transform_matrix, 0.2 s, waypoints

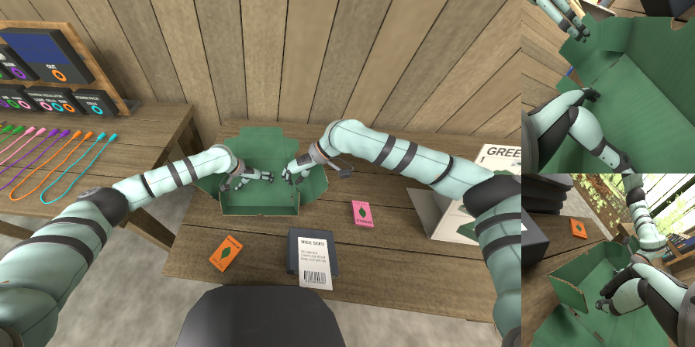R 464 -105 103, 0 0 -100, -2 100 0, 8, tips 12 28 105, 16 48 105, 3 50 106. L 517 25 -2, 1 -1 -100, -24 97 -2, 81, tips 15 31 89, 18 -110 90, 3 -111 90. Base. Head 0 44. Camera 151 -1 557, 61 0 -79, 0 -100 0
right matrix: -1.000 -0.024 0.001 0.464 -0.024 1.000 0.002 -0.105 -0.001 0.002 -1.000 0.103; gripper: 0.008; thumb: 0.012 0.028 0.105; index: 0.016 0.048 0.105; middle: 0.003 0.050 0.106
left matrix: -0.970 -0.244 0.013 0.517 -0.244 0.970 -0.014 0.025 -0.009 -0.017 -1.000 -0.002; gripper: 0.081; thumb: 0.015 0.031 0.089; index: 0.018 -0.110 0.090; middle: 0.003 -0.111 0.090
base: 0.000 0.000 0.000
head: 0.001 0.766

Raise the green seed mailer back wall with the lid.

right matrix: -0.999 0.038 -0.014 0.491 0.038 0.999 -0.002 -0.110 0.014 -0.002 -1.000 0.132; gripper: 0.021; thumb: 0.012 0.022 0.104; index: 0.017 0.056 0.105; middle: 0.003 0.056 0.105
left matrix: -0.972 -0.233 -0.003 0.514 -0.233 0.972 0.019 0.028 -0.001 0.019 -1.000 -0.013; thumb: 0.015 0.030 0.089; middle: 0.008 -0.095 0.097
